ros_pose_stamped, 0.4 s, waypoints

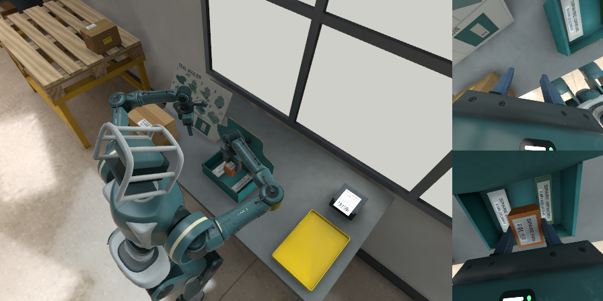R 449 -21 124, 1 0 -100, 0 -100 0, 51. L 432 248 189, -1 -9 -100, -67 -74 7, 55. Base. Camera -117 -547 1234, 43 43 -79, 70 -71 -1
right_pose: {position: {x: 0.4491, y: -0.0205, z: 0.1242}, orientation: {x: 1.000, y: 0.000, z: 0.006, w: 0.001}}
right_gripper: {position: 0.0515}
left_pose: {position: {x: 0.4324, y: 0.2482, z: 0.1894}, orientation: {x: 0.932, y: -0.359, z: 0.009, w: 0.042}}
left_gripper: {position: 0.0547}
base: {forward: 0.0000, left: 0.0000, turn_left: 0.000}

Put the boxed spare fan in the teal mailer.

right_pose: {position: {x: 0.4539, y: -0.0150, z: 0.0421}, orientation: {x: 1.000, y: -0.009, z: 0.005, w: -0.004}}
right_gripper: {position: 0.0363}
left_pose: {position: {x: 0.4325, y: 0.2480, z: 0.1896}, orientation: {x: 0.932, y: -0.359, z: 0.009, w: 0.043}}
